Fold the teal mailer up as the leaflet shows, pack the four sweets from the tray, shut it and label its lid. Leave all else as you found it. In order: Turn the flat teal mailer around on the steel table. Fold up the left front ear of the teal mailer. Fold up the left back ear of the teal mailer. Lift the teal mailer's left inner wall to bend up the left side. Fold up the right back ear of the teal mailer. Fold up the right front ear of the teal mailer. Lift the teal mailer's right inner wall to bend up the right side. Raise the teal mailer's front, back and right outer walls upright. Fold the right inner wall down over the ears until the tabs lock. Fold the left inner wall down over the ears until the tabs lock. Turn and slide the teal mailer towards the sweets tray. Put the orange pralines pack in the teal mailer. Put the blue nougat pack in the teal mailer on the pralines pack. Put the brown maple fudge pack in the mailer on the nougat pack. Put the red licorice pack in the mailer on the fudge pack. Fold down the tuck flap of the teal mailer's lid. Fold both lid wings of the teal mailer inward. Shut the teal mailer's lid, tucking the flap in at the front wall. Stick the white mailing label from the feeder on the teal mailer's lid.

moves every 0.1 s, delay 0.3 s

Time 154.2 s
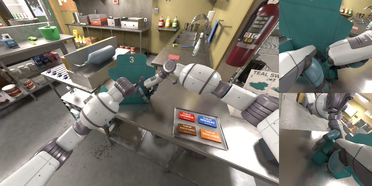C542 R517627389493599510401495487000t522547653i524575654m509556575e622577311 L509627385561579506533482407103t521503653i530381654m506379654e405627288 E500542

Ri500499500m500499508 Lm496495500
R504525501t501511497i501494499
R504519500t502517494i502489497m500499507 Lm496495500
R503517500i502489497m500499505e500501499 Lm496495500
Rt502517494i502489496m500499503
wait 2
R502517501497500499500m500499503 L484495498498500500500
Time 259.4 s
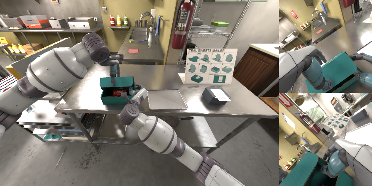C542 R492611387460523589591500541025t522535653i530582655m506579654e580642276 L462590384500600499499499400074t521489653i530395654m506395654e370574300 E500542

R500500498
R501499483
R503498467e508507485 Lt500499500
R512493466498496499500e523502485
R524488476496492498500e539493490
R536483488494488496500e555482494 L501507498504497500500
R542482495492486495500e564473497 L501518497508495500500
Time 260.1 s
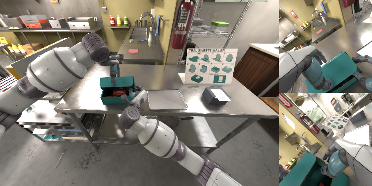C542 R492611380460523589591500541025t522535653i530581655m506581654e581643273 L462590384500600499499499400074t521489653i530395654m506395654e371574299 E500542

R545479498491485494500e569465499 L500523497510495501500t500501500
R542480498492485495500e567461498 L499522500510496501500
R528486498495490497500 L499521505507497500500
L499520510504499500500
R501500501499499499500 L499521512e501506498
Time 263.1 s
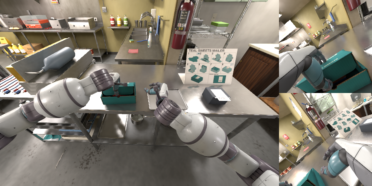C542 R516600372440541569575500566025t522535653i530581655m506581654e620626270 L462610385498596526506527404076t521489653i530393654m505392654e366587288 E500542

L502503494487501499500t500501500i500501500m501501500e505492510
L502502496484501499500i500501500e507490512
L501502498483500499500t500503500i500498500m501500500e509491513
L501502498485500499500t500503500i500497500
L501503498488500499500m500502500
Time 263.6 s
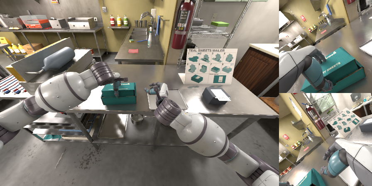C542 R516599372440541569575500566025t522535653i530581655m506581654e620626270 L463610382499599510506510401083t521492653i530390654m505386654e368585292 E500542

L500504498491500499500i500499500
L500506499m500505500
L500509499
Lm500505500
hold
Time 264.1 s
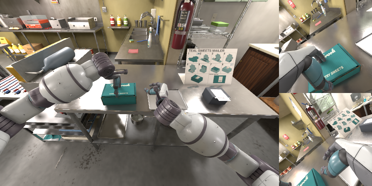C542 R516600372440541569575500566025t522535653i530581655m506581654e620626270 L463611381501600491507491401088t521494653i530388654m505384654e371583297 E500542

hold
L500506500i500501500m500499500
L500508500m500499500
Li500501500
hold
Lm500499501
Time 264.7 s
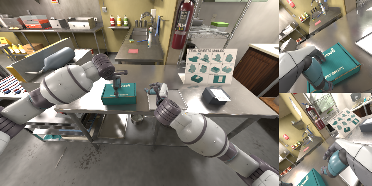C542 R516600373440541569575500566025t522535653i530581655m506581654e620626270 L463612381501600491507491401086t521495653i529387654m505389654e371583296 E500542

Li501502500
R503500500500500499500t500498500i500502500m500502500 L500505500t500498500i501506501m500502501
R521500496499498494500t500494500i500505500m500506500 L500494500t500495500i500509501m500505501
R542500491498495489500t500492500i500507500m500508500e550467482 L498482500t500495500m500505501
R554498488498494486500i500506500e563453475 L495472503498501500500t500495500i500506500m500505500
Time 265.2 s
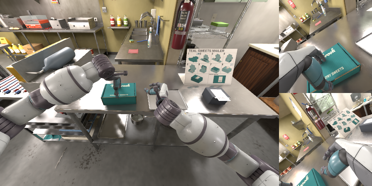C542 R516600373440541569575500566025t522535653i530581655m506581654e620626270 L463612381501600492507492401086t521495653i530388654m506389653e371584296 E500542

R556497486498494485500e563447471 L493472504t500495500i500505500m500505500
R554498486498493485500e558443467 L491481505498504497500i500505500m500505500
R553500487498493485500e553440463 L490490505498507495500t500496500i500505500m500505500
R553498488498494485500e548436462 L490495505498508493500t500496500i500505500m500505500
R553498488498494485500e542432462 L491495505499508493500t500496500i500505500m500505500
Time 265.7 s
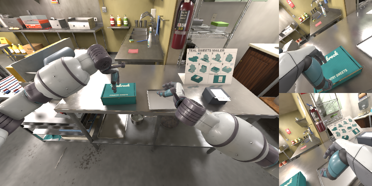C542 R538600367445555563568486572041t521528653i530589655m506589654e642609261 L460602382501599490505490401069t521487653i530399655m506397654e370579298 E500542

R553499487498494485500e536429461 L492497504498508493500t500496500i500505500m500505500
R553499487498494485500e530426461 L491497505498508493500t500496500i500505500m500505500
R553499487497494485500 L490498506499508493500t500496500i500505500m500505500
R553500487497494485500 L489500506499509493500t500496500i500505500m500505500
R553499487498494485500 L488499507498509493500t500496500i500505500m500505500
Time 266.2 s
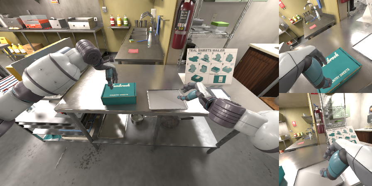C542 R567600360455570555553472580041t521527653i530589655m506589654e667576241 L457599384511598485489486402056t521482653i530407655m506404654e366578294 E500542

R553499487498494485500 L488499507498508493500t500496500i500505500m500505500
R553500487498494485500 L489499507499508493500t500496500i500505500m500505500
R553500488498494485500 L489500507499508493500t500496500i500505500m500505500
R553500488497494485500 L488501507498508493500t500496500i500505500m500505500
R552500487497494485500 L488501507498508493500t500495500i500505500m500505500e499500498
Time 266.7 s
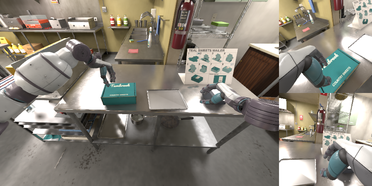C542 R595600353470582548535462586041t521527653i530589655m506589654e674536222 L451598387520596480472486405042t521476653i530415655m506412654e363579290 E500542

R552500487498495485500 L488500507498508493500t500495500i500505500m500505500
R552500487498495485500 L488499507499508493500t500495500i500505500m500505500
R552501487498494485500 L489501507498508493500t500495500i500505500m500505500
R549501488498494486500 L490500507498508494500t500495500i500505500m500505500
R532501492498497491500 L494500504499505496500t500495500i500505500m500505500
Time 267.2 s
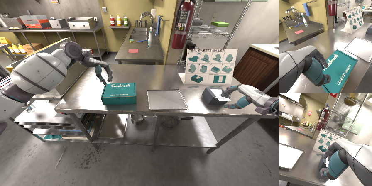C542 R623600347489589543515458590041t521527653i530589655m506589654e670509210 L446598390529592474457488410028t522469653i530422655m506420654e362580289 E500542

R513500497499499496500 Lt500495500i500505500m500505500
Lt500495500i500506500m500505500
L500501500500500500500t500495500i500506500m500505500
Lt500495500m500505500
Lt500495500m500505500
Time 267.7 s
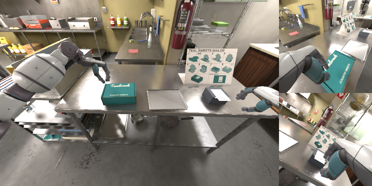C542 R640600343501591541502459591041t521527653i530589655m506589654e667501204 L442598392533589470448491415013t522462653i530430655m506428655e364581290 E500542

Lt499495500m500504500
L501500500t499495500i500501500
Lt500495500
Lt500495500
Lt501493498i500505498m500502499
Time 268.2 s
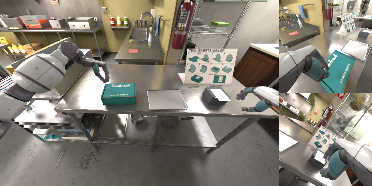C542 R640600343501591541502459591041t521527653i530589655m506589654e667501204 L442598392533589470448491415000t521455653i529435655m506435655e364581290 E500542

Lt502483494i500512495m500506497
Lt502482493i500512495
Lt502484494i499511495
R500502501502500500500 Lt501493497i499505498m501500500
R500507504507500500500e507525494 Lt500501500i500501500m500498501
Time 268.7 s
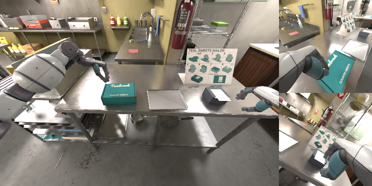C542 R640600343501591541502459591041t521527653i530589655m506589654e667501204 L443598392533589470448491415000t521449653i530436655m506439653e364581290 E500542

R500511507513500500500e511539492 Lm500498501
R499514509517500500500e511544496 Lt500500499i500501499
R499515511519500499500e510544502
R498518511520500499500e509540509 L500502500i500501499
R498517513520500499500e508536515
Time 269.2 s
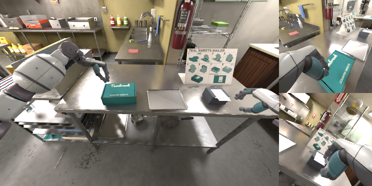C542 R640603345501585552502448585041t521527653i530589655m506589654e670510202 L443598392533589470448491415000t521450653i531436655m506437654e364582290 E500542

R497517513520500500500
R499517513520500500500 Lt501498500
R499518519515500500500 Li499502500
R500519528508501499500
R501516531503501499500
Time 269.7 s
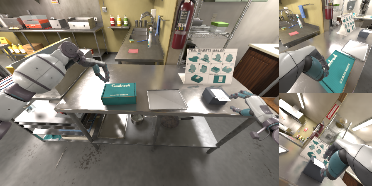C542 R639610353501562578502422562041t521527653i530589655m506589654e674529207 L443598392533589470448491415000t521451652i531436654m506437654e364582290 E500542

R501512526 Lt501497500i500503499
R501507516
hold
hold
hold
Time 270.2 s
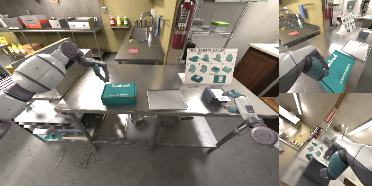C542 R639617366502553585501415553041t521527653i530589655m506589654e674544221 L443598392533589470448491415000t521451653i530436655m506437654e364581289 E500542

hold
hold
Rt500503500i500497500m500498500 Lt501498499i500502499
Rt500505500i500494500m500495500
Rt500505500i500494500m500495500
Rt500504500i500494500m500495500
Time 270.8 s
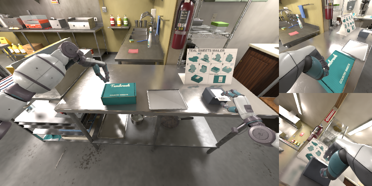C542 R639618366502553585501415553041t521527653i530589655m506589654e674545222 L443598392533589470448491415000t521450653i530436655m506437654e364582290 E500542

Rt500504500i500494500m500495500
Ri500494500m500495500
Rt500503500i500494500m500495500
Rt500504500i500494500m500495500
Rt500504500i500494500m500495500
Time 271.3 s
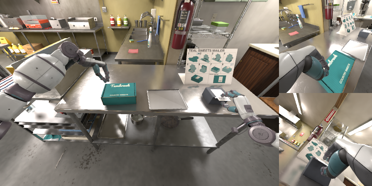C542 R639618366502553585501415553028t522533653i530580655m506582655e674545222 L443598392533589470448491415000t521450653i530436655m506437654e364582290 E500542

Rt500504500i500494500m500495500
Rt499504500i500493500m500495500
Rt499504500i500493499m500495500
Rt500504500m500495500
Rt500505500i500498499m500495500
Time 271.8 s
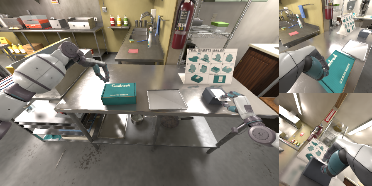C542 R639618366502553585501415553014t522539653i530571655m506574655e674545222 L443598392533589470448491415000t521450653i530436655m506437654e364582290 E500542

Rt500502500m500495500
Rt501505498i499495498m500499499
Rt501511497i499490497m500498498
Rt502517494i499487495m500496496
R500500500t502515495m500495497
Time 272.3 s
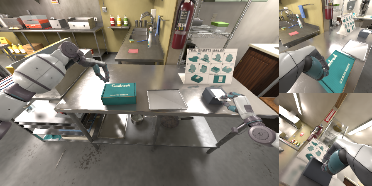C542 R639618366502553585501415553004t521543654i530567655m506567655e674545222 L443598392533589470448491415000t521450653i530436655m506437654e364582290 E500542

R500499500i500486495m500494498
R500495499
R500491499t501512496
R500482498t501513496m501496498
R500464498t501514496i498486495m501496498
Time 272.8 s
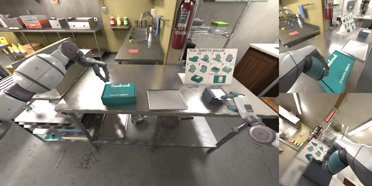C542 R639617367502553585501415553000t521548652i530566655m506566653e674545222 L443598392533589470448491415000t521450653i530436655m506437654e364582290 E500542

R497448498
R488445500
R477453502
R461470505500499500500
R450486507
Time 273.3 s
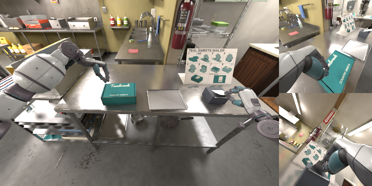C542 R639603366503553585501415553000t521548652i530563655m506565654e674538216 L443598392533589470448491415000t521450653i530436655m506437654e364581290 E500542

R444497508
R443500507501499500500
R442501507501498500500
R443501506
R443501507500499501500
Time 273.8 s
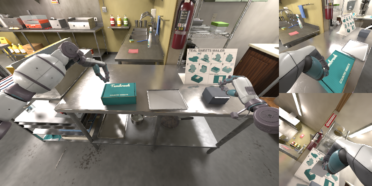C542 R618589368502553584501415553000t521548652i529563655m506565654e675540219 L443598392533589470448491415000t521450653i530436655m506437654e364582290 E500542

R443501507500499501500e492528540
R443501507500498500500e488530542
R442499507e486531543
R443502506e482533545
R443500506e479532547
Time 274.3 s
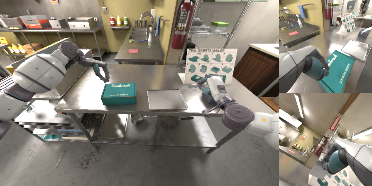C542 R588590372500553585501415553000t521548652i529563655m506565654e672555237 L443598392533589470448491415000t521450653i530436655m506437654e364581290 E500542

R443501506500499500500e475532547
R442501507e471532548
R443500507500499500500e467531547
R443501506500499500500e464529546
R443501506500499500500e461527544
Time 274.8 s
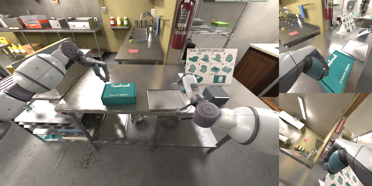C542 R559590375499553585499415553000t521548652i529563655m506565654e662572260 L443598392533589470448491415000t521450653i530436655m506437654e364581290 E500542

R443501506e458526543
R443501507500499500500e455524541
R443501507500498500500e453522539
R443499507e452519537
R443501506e450517534
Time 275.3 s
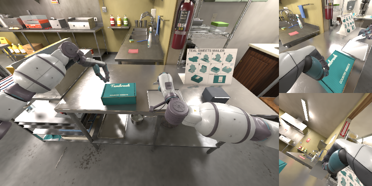C542 R529591378497553585499415553000t521548652i529563655m506565654e642587284 L443598392533590470448491415000t521450653i530436655m506437654e364581290 E500542

R443501506501499500500e448515532
R443500506e447513529
R443501506500499500500e447511526
R443500506e446508523
R443502506500499500500e446507521
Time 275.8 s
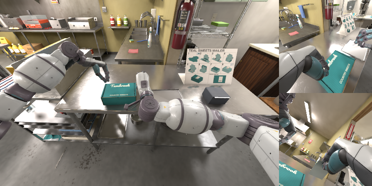C542 R499591381496553585498415553000t521548652i529563655m506565654e616596303 L443598392533590470448491415000t521450653i530436655m506437654e364581290 E500542

R450501505e453506517
R470499503500499500500
hold
R502499500
hold
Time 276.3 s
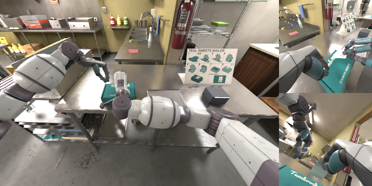C542 R470591384495553585497415553000t521548652i529563655m506565654e589601314 L443598392533589470448491415000t521450653i530436655m506437654e364582290 E500542

Ri500488494m500497499
hold
R500506503500501503500
R502514507500502507500
R503518507500502507500
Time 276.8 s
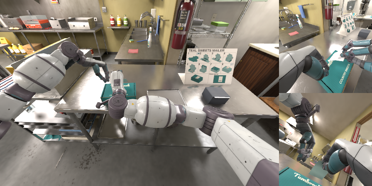C542 R467591384495553585497415553000t521548652i530562655m506565654e586601315 L443598392533589470448491415000t521450653i530436655m506437654e364581290 E500542

R502516503e501507495
R500514497
R500515491 L500500500
R500517487 L515504506
R501516488 L535508515
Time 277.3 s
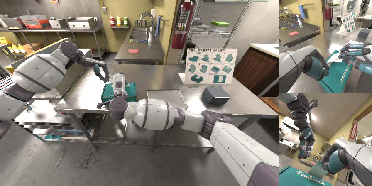C542 R468597386492553585504415553000t521548652i531562654m506566654e586605312 L443598392533589470448491415000t521450653i530436655m506437654e364581290 E500542

R501518490e502507494 L550514521t501497500
R502519492e503506494 L553518522
R501513494 L544523515
L532528507i499503499
R499501499 L517528501t501498499
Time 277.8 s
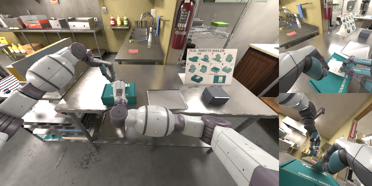C542 R468605381492553585504415553000t521548652i531562654m506566654e587610309 L454601398533589470448490415000t521450653i530436655m506437654e372584297 E500542

L506523500
R500500500t503513495i498488495m500495497 L500516500500500500500e499504497
L499515499
hold
hold
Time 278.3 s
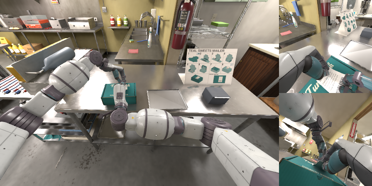C542 R469609380493552585504415553000t521548652i531562654m506566654e587611308 L469612402533589470448491415000t521450653i530436655m506440651e381589302 E500542

Rt503512496i499490496m500496498
Rt501506498i500495498m500498499
Rt500499500i501500500m500501500
R500499501i500501500
Rt500499500m500501500
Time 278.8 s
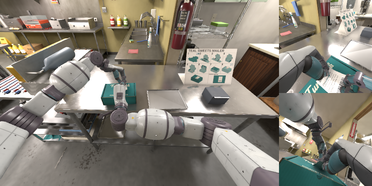C542 R468609380492553585504415553000t521548652i530562654m506566654e587612308 L469613403533590471448491415000t521451653i530436655m506443649e381589302 E500542

Ri499501500m500501500
R499500501t500498500i500502500m500502500
Rt500494500i500507500m500507500
Rt500492500i500510500m500507500
Rt500492500i500509500
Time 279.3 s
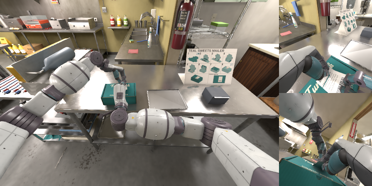C542 R469609380492553585504415553000t521545653i530564654m506567654e587611308 L469613403533590471448491415000t521451653i530436655m506443649e381589302 E500542

Rt501495500
R499499500
R499498500
R499497499t501500500
R499498498t501501500
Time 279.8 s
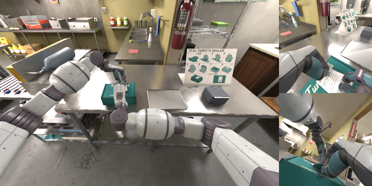C542 R469609380493552585504415553018t520536653i530574654m506574654e587611308 L469613403533590471448491415000t521451653i530436655m506443649e381589302 E500542

R499499496t501502500 Li500502499
R499500493 L497512498m499493505
R499500491t501503500
R499499490t500504500 Lt501489497i500507498m500494505
R499499489e502499500 Lt502478492i499514494m500498503
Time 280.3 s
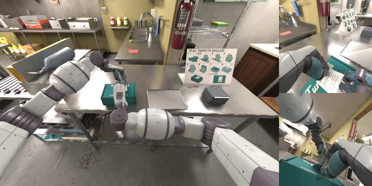C542 R469608379493552585504415553020t522535653i530575654m506575654e587611308 L469613403533590470448491415000t521451653i530436654m506444649e381589302 E500542

R499499488t499504499e502499500 Lt503469486i499520491m500500501
R500498489t499504499
R500499489
R500499489t499503499 Lt503471487
R500500489t499501499
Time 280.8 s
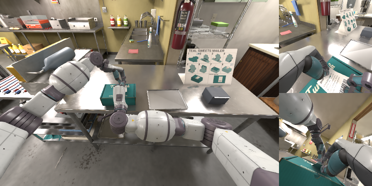C542 R469608375493552585504415552018t523537654i530575654m506575654e587612307 L469613402533589470448490415000t523450653i529437654m507446648e381589302 E500542

R501501494
hold
Rt500501500
hold
Lt503476489i502517492m500498502
